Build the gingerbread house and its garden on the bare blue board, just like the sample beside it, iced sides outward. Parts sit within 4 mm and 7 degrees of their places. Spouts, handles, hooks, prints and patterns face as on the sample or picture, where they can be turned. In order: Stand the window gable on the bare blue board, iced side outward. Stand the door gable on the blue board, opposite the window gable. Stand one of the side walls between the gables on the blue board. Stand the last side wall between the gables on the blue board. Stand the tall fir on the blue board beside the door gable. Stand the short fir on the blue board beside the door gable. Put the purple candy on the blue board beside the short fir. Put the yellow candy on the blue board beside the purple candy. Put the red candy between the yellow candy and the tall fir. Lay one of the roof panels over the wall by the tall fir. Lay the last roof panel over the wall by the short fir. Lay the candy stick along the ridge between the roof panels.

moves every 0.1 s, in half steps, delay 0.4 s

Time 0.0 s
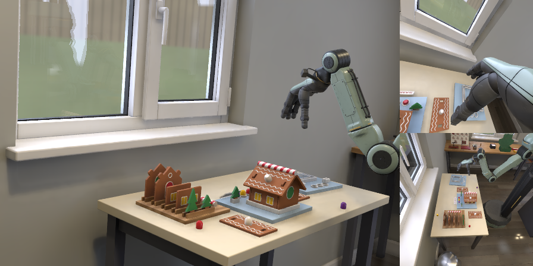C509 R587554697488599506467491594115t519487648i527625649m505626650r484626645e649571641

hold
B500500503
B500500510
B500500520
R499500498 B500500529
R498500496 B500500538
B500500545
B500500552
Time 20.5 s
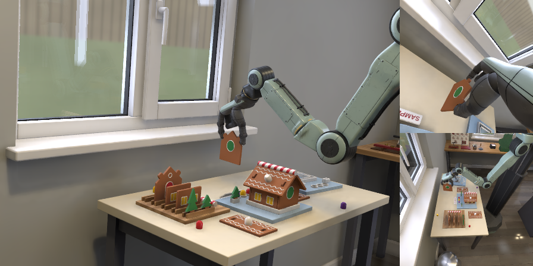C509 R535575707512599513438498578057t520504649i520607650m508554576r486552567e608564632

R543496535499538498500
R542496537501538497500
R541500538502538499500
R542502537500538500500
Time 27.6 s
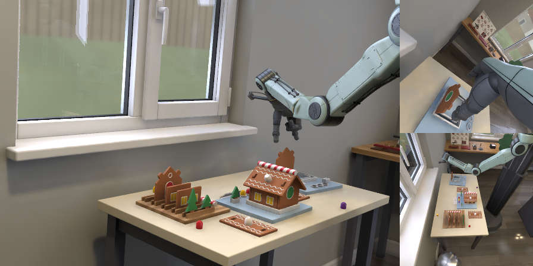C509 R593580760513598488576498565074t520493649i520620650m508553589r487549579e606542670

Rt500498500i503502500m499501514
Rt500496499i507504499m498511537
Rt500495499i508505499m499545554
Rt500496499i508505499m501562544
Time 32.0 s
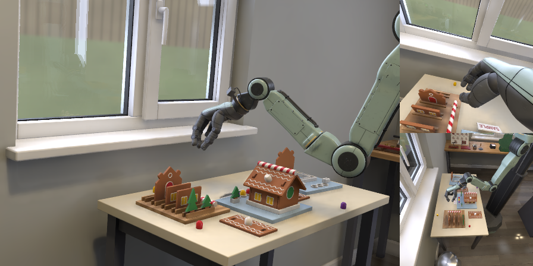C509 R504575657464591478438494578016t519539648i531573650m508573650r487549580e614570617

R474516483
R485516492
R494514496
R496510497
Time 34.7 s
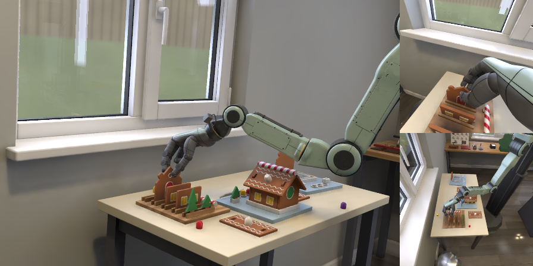C509 R484594641463588470429494570011t519540649i531571650m508571650r487549580e609569615

Rt500503499i499497499m500499499
R500502500t501510497i499495498m500498498r500500498
Rt502516495i499493498m499496497r500500496
Rt502516495i498492497m499494497
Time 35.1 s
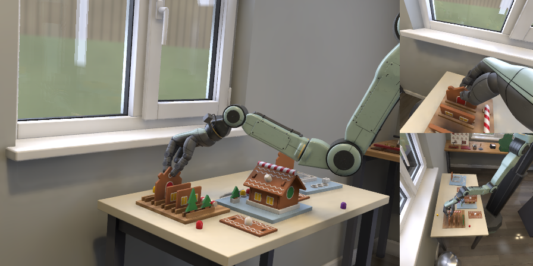C509 R484594641463588470429494570004t519542649i531565651m508566651r487549580e609569615

R500498500i498491497m499493497r500500496
R500488500r500500497
R500478500r500500497
R501468502t502515495m500494497r500500497
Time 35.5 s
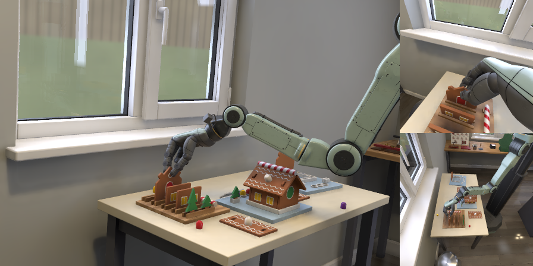C509 R484594641463588470429494570002t519544648i531565650m508566649r487549577e609569615

R506462504
R519456513r500501497
R539454526
R560458542r500501497
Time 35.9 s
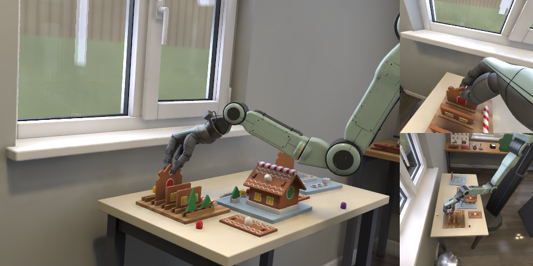C509 R484591641463588470429494570001t519544648i531564650m508565649r487549573e609568615

R575464555
R582474560r500501498
R586482563
R586492563
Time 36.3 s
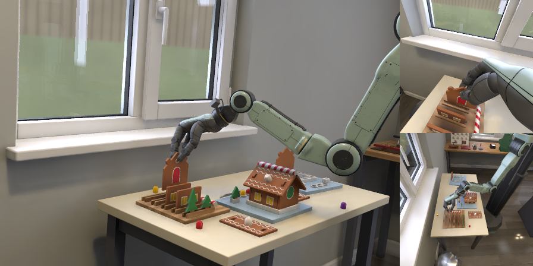C509 R490582645463588470429494570001t519544648i531564650m508565649r487550570e610568616

R585496566
R584502568
R584504568
R583508567
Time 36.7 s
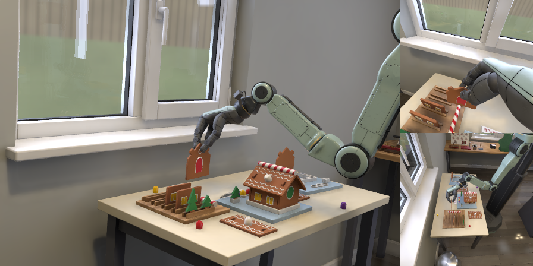C509 R511576660463588470429494570001t519544648i531564650m508565649r487551568e620571619

R581510568499500498500
R583512567
R583512567
R583512567
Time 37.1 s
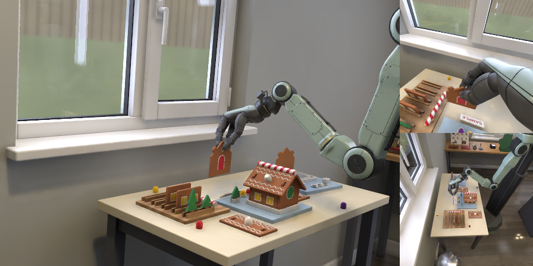C509 R527577673463588470429494570001t519544648i531564650m508565649r487551568e626572620

R585508566
R586506563
R585506561
R587502560
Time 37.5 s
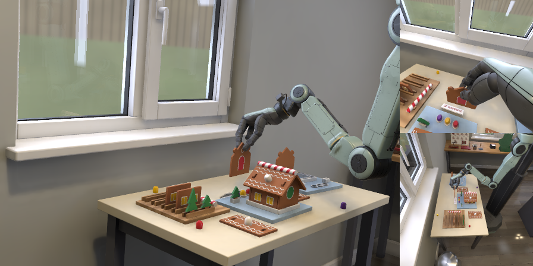C509 R547579690463588469429494570001t519544648i531564650m508565649r487551568e632572623

R587500560
R587500560499502498500
R588502562499504498500
R588504562499506498500
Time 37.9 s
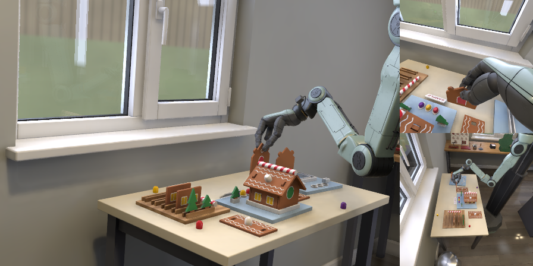C509 R567580704463588470429494570001t519544648i531564650m508565649r487551568e635571629

R587504560499506498500
R585506561501508497500
R581510563501508497500
R573510560501508497500
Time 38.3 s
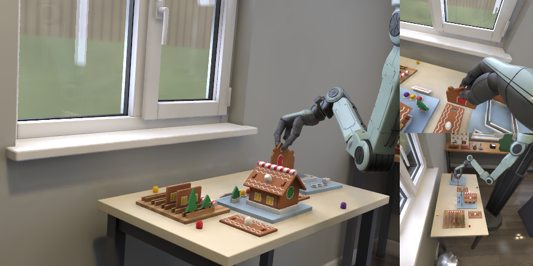C509 R586581717462587470431495572001t519544648i531564650m508565649r487551568e640569637

R566510555501508497500
R555512545
R541510534500502500500
R526512521
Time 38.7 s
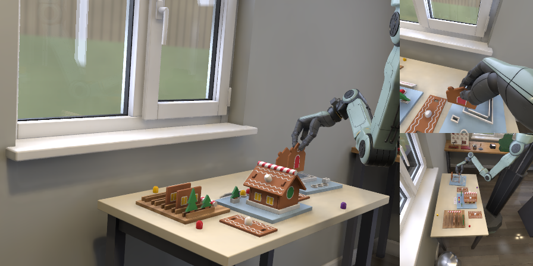C509 R604583731461588472435495576001t519544648i531564650m508565649r487551568e645566646

R511514510
R504512505
R501510502
R500506500
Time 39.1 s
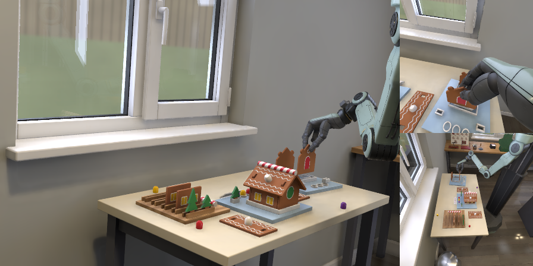C509 R613585739460588472437496577001t519544648i531564650m508565649r487551568e648563651

R499504498
hold
hold
hold
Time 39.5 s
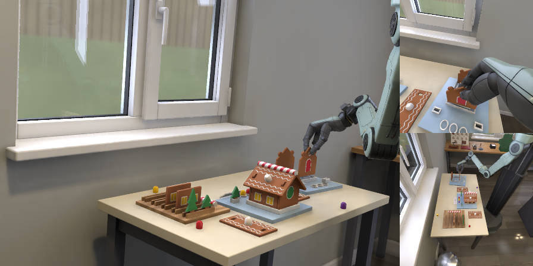C509 R614588740461588473437496577001t519544648i531564650m508565649r487551568e649563652

R500500500500504500500
R499504498498508501500
R498506496499508503500
R499508498
R500508500500502500500
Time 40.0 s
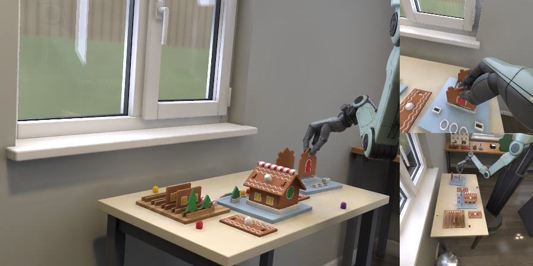C509 R614588740460588473438496578001t519544648i531564650m508565649r487551568e649563651

R500510500
R499510498
R499508498
R502508499
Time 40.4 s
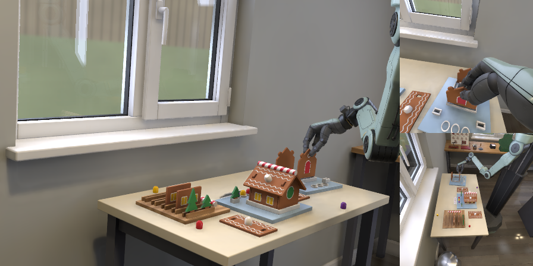C509 R613590739458587474441495580001t519544648i531564650m508565649r487551568e649564650

R502508499
R500508500
R500508500
R500506500
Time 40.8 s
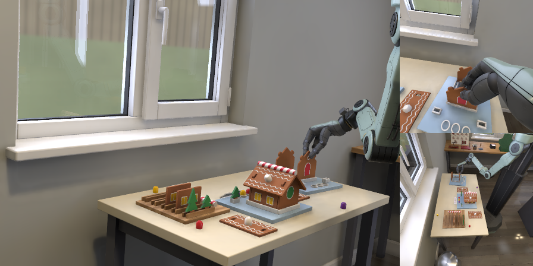C509 R613592739459587474441496580001t519544648i531564650m508565649r487551568e648564649

hold
hold
Rt501512496i498494497m500496498r500501500
Rt500504499i499498499m500499499
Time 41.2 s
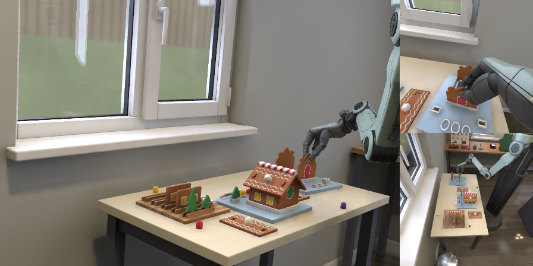C509 R614594739459587474441495580001t519544648i531564650m508565649r487551568e648564649

Rt500499500i500501500m499500500r500499500
Rm499500500r500499500
Rt500499500i500501500m500501500
Ri500501500
Rt501497500i500503500m501503500
Rt501493500i500507500m500507500r500499503
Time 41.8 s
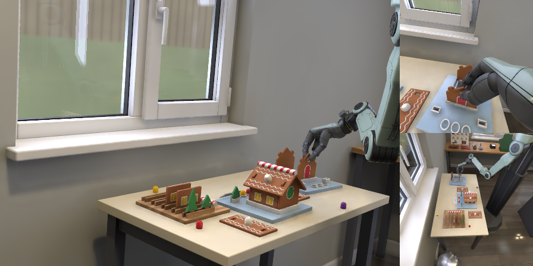C509 R614594739459587474441495580005t519542649i531566651m508567650r487551568e648564649

Rt501494500i500508500r500499506
Rt500498500i500505500r500500508
Rt500501500r500499507
Rt500502500r500499506
hold
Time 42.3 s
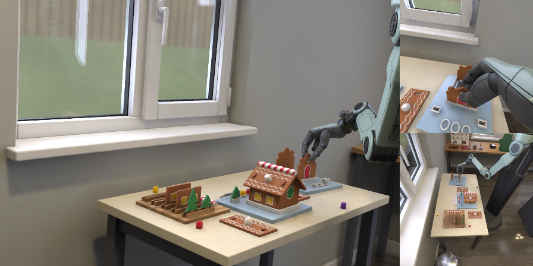C509 R613594739459587474441495580015t520538649i531571650m508572650r487550569e648564649

R503486501
R506472504
R510458506
R508450503
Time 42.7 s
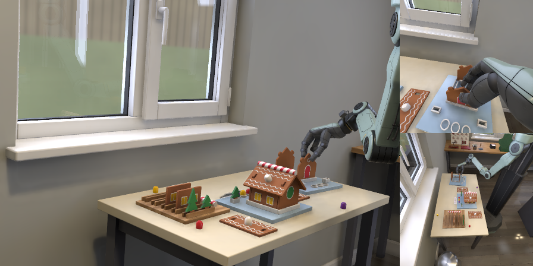C509 R614594739459587474441496580017t520538649i531574650m508574650r487549579e648565649

R493442490
R474440473
R446450453
R428464437
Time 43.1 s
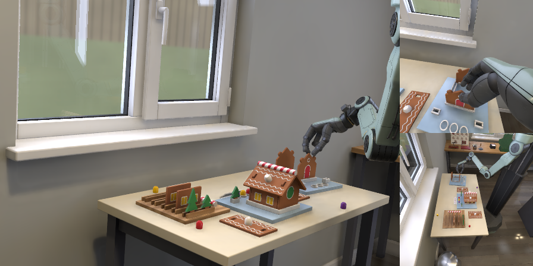C509 R615585740459587475441495581017t520538649i531574650m508574650r487549579e649563651

R417480429
R414494428
R415506430
R415512430
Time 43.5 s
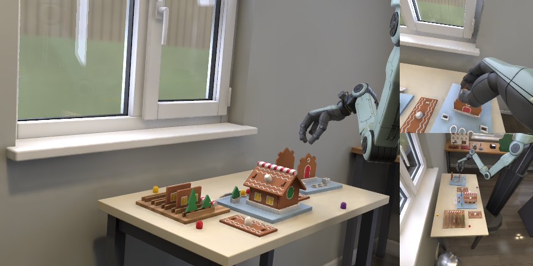C509 R605575731459588475441495581017t520538649i531574650m508574650r487549579e645566646

R415514430
R415516430
R417518429
R417518429500498500500
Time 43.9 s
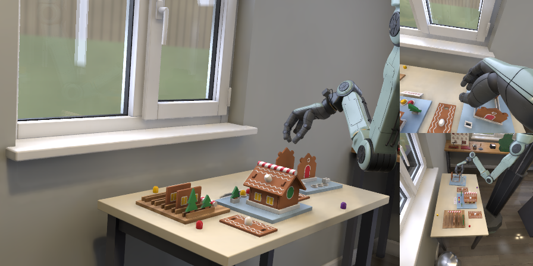C509 R586575715459588475441496581017t520538649i531574650m508574650r487549579e640570633

R417518429505496496500
R416518427507492492500
R415516425511490490500
R415516425513490489500
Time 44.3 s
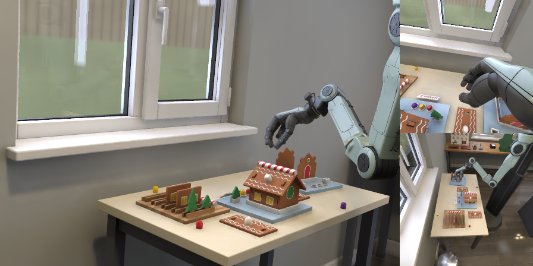C509 R567579699460588474440496580017t520538649i531574650m508574650r487549579e637573621

R418516426510488489500
R418516426510488489500
R415514425511490490500
R415512425509492491500
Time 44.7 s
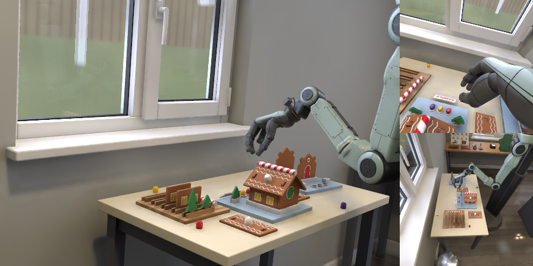C509 R549583683468593479435495576017t520538649i531574650m508574650r487549579e635574614

R418512426505494496500
R418512426
R418512426
R418512426
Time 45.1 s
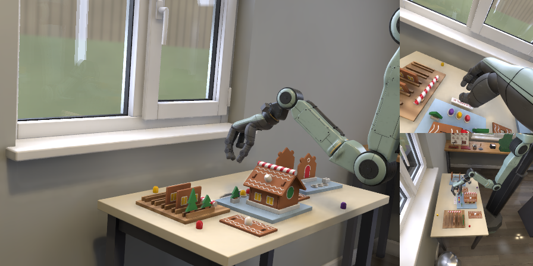C509 R531586667478596484429495570017t520538649i531574650m508574650r487549579e630574613

R418514426
R419512428
R423512433
R430512438
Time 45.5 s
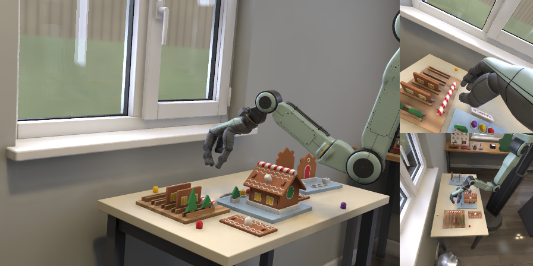C509 R513589650479597485428495569017t520538649i531574650m508574650r487549579e622572612

R441510451
R453508463
R470510474
R484514485
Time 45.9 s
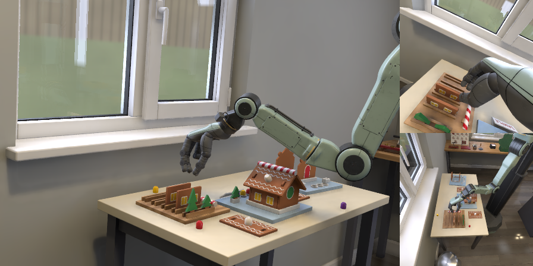C509 R496592635479597485428495569017t520538649i531574650m508574650r487549579e612570610

R493512495
R497510499
R500508500
R500506500
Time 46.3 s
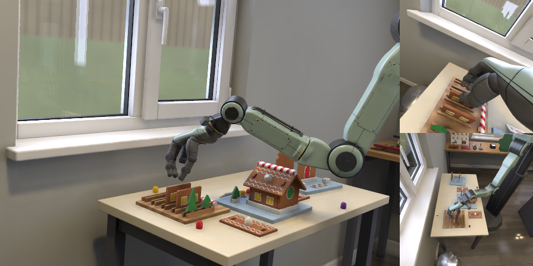C509 R489595629479597484428495569017t520538649i531574650m508574650r487549579e607568609

hold
hold
hold
R499510498
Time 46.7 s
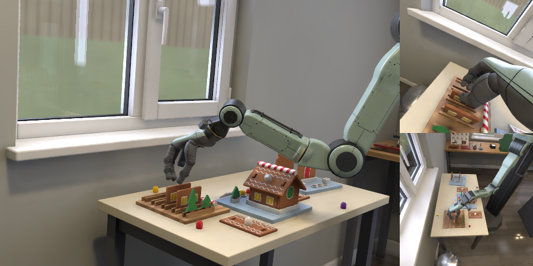C509 R488596629479596484428495569017t520538649i531574650m508574650r487549579e607568609

R499520498
R499526498
R498528496
R496524497
R497518499
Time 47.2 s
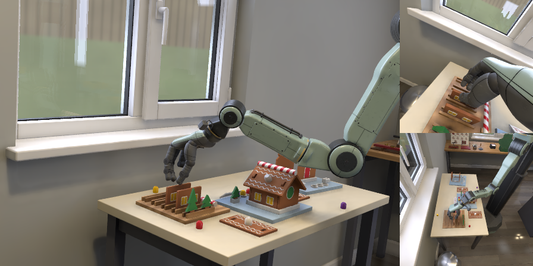C509 R488597629478596484428495569017t520538649i531574650m508574650r487549579e607568609

R500510500
hold
hold
hold
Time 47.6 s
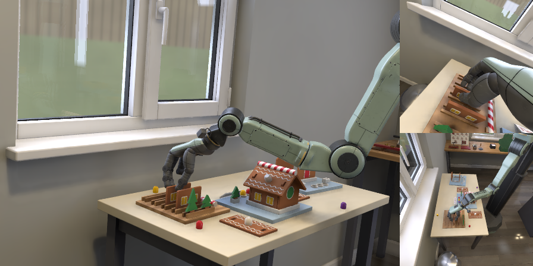C509 R488603628479596484428495569017t520538649i531574650m508574650r487549579e608569608

Rt500504500i500495500m500497500
Rt500505500i500493500m500495500
Rt500505500i500493499m500495500
Rt500505500i500493499m500495500
Rt500505500i500494500m500495500
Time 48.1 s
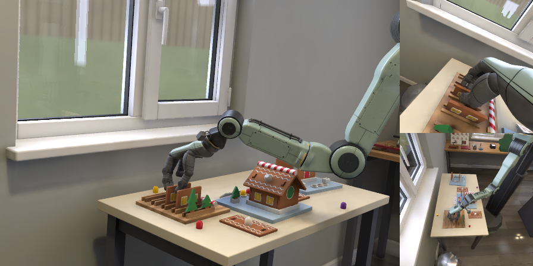C509 R488604628478596484428495569017t520538649i531574650m508574650r487549579e608569608

Rt500499500i499500500m500495500
R500500500t500502499i499498499m500499499
Rt500509497i499495498m500498498r500500499
Rt501515496i499493498m500496498r500500497
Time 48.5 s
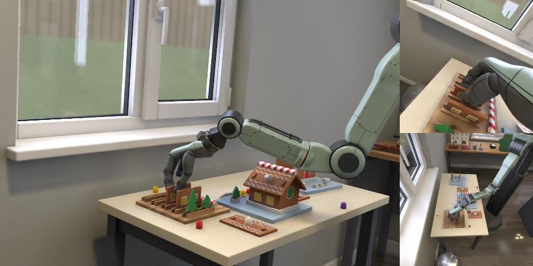C509 R488604628478596484428495569005t520543649i531566650m508568650r487549579e608569608

Rt501518494i498491497m499493497r500500496
R500492500
R500482500r500500497
R500470500r500500497
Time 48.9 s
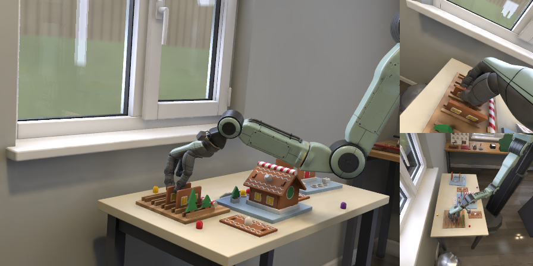C509 R488604628478596484428495569003t520544649i531565650m508566649r487549579e608569608

R501462502r500500497
R509454509500502500500r500501497
R521444525500504500500
R539442544500510500500r500501497
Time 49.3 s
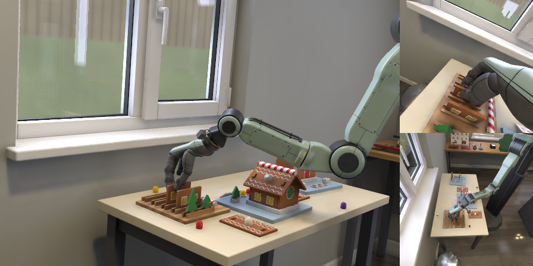C509 R488602628478596484428495570001t519545649i531565650m508566650r487549575e608569608

R556448562499518498500
R566456573499526498500r500501497
R570468577502534499500
R570478577502538499500
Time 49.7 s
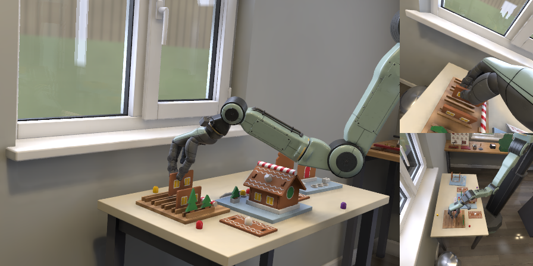C509 R490592631478596485429495571001t519545649i531565650m508566650r487549571e608568609

R570486577501538497500
R569492578499540498500
R569496580499540498500
R571498579502540499500
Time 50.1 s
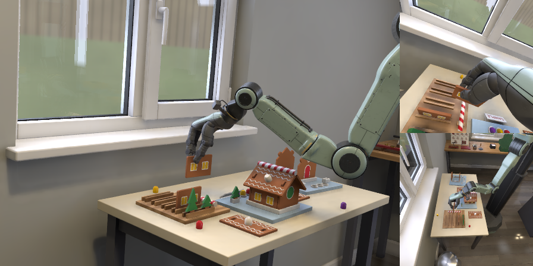C509 R503583646475596489444495583001t519545649i531565650m508566650r487551568e612570611

R571498579502540499500
R570500577501540497500
R569502578501540497500
R569504580502540499500
